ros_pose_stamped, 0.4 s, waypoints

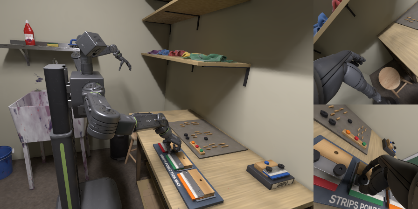R 433 -418 59, 0 0 -100, 95 -31 0, 17, tips 8 18 104, 17 58 105, 6 38 59, -8 35 52, -19 34 47. L 378 448 372, 0 0 -100, -100 0 0, 81, tips 13 10 103, 18 -89 104, 3 -90 105, -11 -90 102, -24 -88 86. Base. Camera 27 -1065 559, 39 87 -31, 92 -40 6
right_pose: {position: {x: 0.4332, y: -0.4176, z: 0.0587}, orientation: {x: 0.809, y: 0.588, z: -0.001, w: 0.001}}
right_gripper: {position: 0.0171}
right_thumb: {thumb_x: 0.0075, thumb_y: 0.0184, thumb_z: 0.1043}
right_index: {index_x: 0.0170, index_y: 0.0584, index_z: 0.1051}
right_middle: {middle_x: 0.0056, middle_y: 0.0377, middle_z: 0.0587}
right_ring: {ring_x: -0.0083, ring_y: 0.0352, ring_z: 0.0519}
right_little: {little_x: -0.0185, little_y: 0.0342, little_z: 0.0471}
left_pose: {position: {x: 0.3784, y: 0.4483, z: 0.3724}, orientation: {x: 0.707, y: -0.707, z: 0.000, w: 0.001}}
left_gripper: {position: 0.0806}
left_thumb: {thumb_x: 0.0126, thumb_y: 0.0104, thumb_z: 0.1033}
left_index: {index_x: 0.0177, index_y: -0.0891, index_z: 0.1042}
left_middle: {middle_x: 0.0034, middle_y: -0.0896, middle_z: 0.1052}
left_ring: {ring_x: -0.0105, ring_y: -0.0901, ring_z: 0.1021}
left_little: {little_x: -0.0236, little_y: -0.0879, little_z: 0.0857}
base: {forward: 0.0000, left: 0.0000, turn_left: 0.000}

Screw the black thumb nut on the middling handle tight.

right_pose: {position: {x: 0.4333, y: -0.4177, z: 0.0587}, orientation: {x: 0.809, y: 0.588, z: 0.000, w: 0.002}}
right_gripper: {position: 0.0000}
right_thumb: {thumb_x: 0.0036, thumb_y: 0.0341, thumb_z: 0.1038}
right_index: {index_x: 0.0215, index_y: 0.0425, index_z: 0.1031}
right_middle: {middle_x: 0.0056, middle_y: 0.0377, middle_z: 0.0583}
right_ring: {ring_x: -0.0084, ring_y: 0.0352, ring_z: 0.0515}
right_little: {little_x: -0.0183, little_y: 0.0342, little_z: 0.0472}
left_pose: {position: {x: 0.3784, y: 0.4481, z: 0.3724}, orientation: {x: 0.707, y: -0.707, z: 0.000, w: 0.001}}
